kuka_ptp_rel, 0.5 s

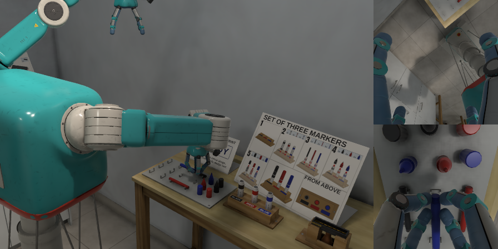R joints 68 43 -76 75 81 -77 -84, 532 -239 69, 0 -1 -100, -63 78 -1, 17, tips 0 -15 123, 15 0 123, 0 15 123, -15 0 123. L joints 139 13 -136 18 -12 116 -61, 476 51 578, 0 0 -100, 0 -100 0, 126, tips 0 73 123, 73 0 123, 0 -73 123, -73 0 123. Torso joints 494. Base. Camera -488 -851 751, 77 51 -38, 56 -83 3

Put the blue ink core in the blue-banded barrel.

R: PTP_REL {A1 7.18, A2 11.03, A3 -5.18, A4 18.98, A5 -10.10, A6 -3.56, A7 -6.13}
R: GRIP(2.1)
L: PTP_REL {A1 -0.22, A2 -0.27, A3 -0.17, A4 -0.81, A5 0.10, A6 0.45, A7 -0.12}
